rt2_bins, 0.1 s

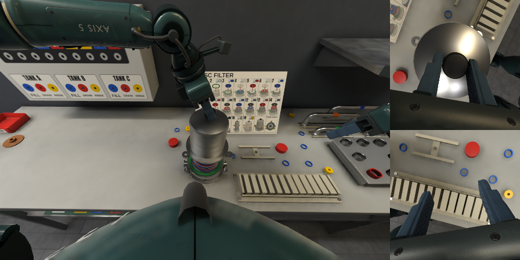R 378 -402 272, 39 17 -91, 42 -91 1, 60. L 415 -39 308, 8 -38 -92, -98 -20 0, 31. Base. Head 0 47. Camera 110 0 560, 68 0 -73, 0 -100 0

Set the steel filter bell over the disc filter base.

0 128 128 128 128 128 128 116 128 129 116 128 128 128 255 128 128 128 128 128
